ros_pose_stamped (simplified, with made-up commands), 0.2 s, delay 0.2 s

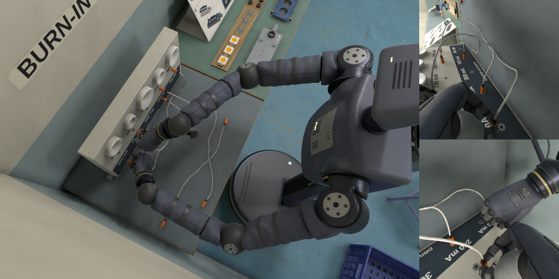R 704 80 170, 72 -40 -56, 18 90 -41, 1, tips 15 35 125, 16 56 126, 7 45 63, -10 43 56, -22 42 51. L 726 178 80, 79 -7 -61, 20 97 14, 1, tips 15 -36 124, 16 -58 126, 7 -45 65, -10 -42 59, -21 -41 53. Base. Camera 429 367 1105, 2 -34 -94, -97 -24 6
right_pose: {position: {x: 0.7043, y: 0.0799, z: 0.1698}, orientation: {x: -0.002, y: 0.883, z: -0.229, w: 0.409}}
right_gripper: {position: 0.0009}
right_thumb: {thumb_x: 0.0145, thumb_y: 0.0347, thumb_z: 0.1246}
right_index: {index_x: 0.0163, index_y: 0.0563, index_z: 0.1260}
right_middle: {middle_x: 0.0067, middle_y: 0.0448, middle_z: 0.0630}
right_ring: {ring_x: -0.0098, ring_y: 0.0431, ring_z: 0.0564}
right_little: {little_x: -0.0219, little_y: 0.0421, little_z: 0.0512}
left_pose: {position: {x: 0.7256, y: 0.1782, z: 0.0800}, orientation: {x: 0.122, y: 0.889, z: 0.019, w: 0.441}}
left_gripper: {position: 0.0005}
left_thumb: {thumb_x: 0.0146, thumb_y: -0.0358, thumb_z: 0.1243}
left_index: {index_x: 0.0157, index_y: -0.0579, index_z: 0.1261}
left_middle: {middle_x: 0.0066, middle_y: -0.0447, middle_z: 0.0655}
left_ring: {ring_x: -0.0099, ring_y: -0.0423, ring_z: 0.0587}
left_little: {little_x: -0.0211, little_y: -0.0408, little_z: 0.0527}
base: {forward: 0.0000, left: 0.0000, turn_left: 0.000}

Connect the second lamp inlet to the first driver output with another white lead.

right_pose: {position: {x: 0.7068, y: 0.0778, z: 0.1622}, orientation: {x: 0.010, y: 0.887, z: -0.204, w: 0.413}}
right_gripper: {position: 0.0000}
right_thumb: {thumb_x: 0.0162, thumb_y: 0.0425, thumb_z: 0.1224}
right_index: {index_x: 0.0170, index_y: 0.0490, index_z: 0.1239}
right_middle: {middle_x: 0.0067, middle_y: 0.0448, middle_z: 0.0645}
right_ring: {ring_x: -0.0098, ring_y: 0.0421, ring_z: 0.0579}
right_little: {little_x: -0.0215, little_y: 0.0412, little_z: 0.0525}
left_pose: {position: {x: 0.7280, y: 0.1770, z: 0.0726}, orientation: {x: 0.110, y: 0.891, z: -0.007, w: 0.440}}
left_gripper: {position: 0.0000}
left_thumb: {thumb_x: 0.0156, thumb_y: -0.0435, thumb_z: 0.1221}
left_index: {index_x: 0.0168, index_y: -0.0506, index_z: 0.1240}
left_middle: {middle_x: 0.0065, middle_y: -0.0445, middle_z: 0.0652}
left_ring: {ring_x: -0.0100, ring_y: -0.0424, ring_z: 0.0583}
left_little: {little_x: -0.0210, little_y: -0.0408, little_z: 0.0529}
